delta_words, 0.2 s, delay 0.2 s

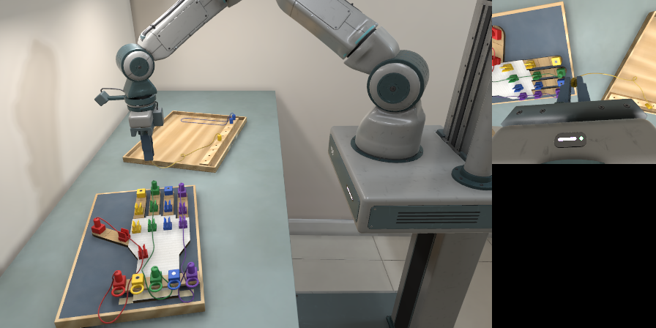R -242 446 848, 0 100 1, -11 -1 99, 11. Base. Camera 569, 0 49 87, 100 1 0

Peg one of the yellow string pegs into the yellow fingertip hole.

R left 22 down 21 near 48 ccw 3 tipleft 1 close 11 B500500500
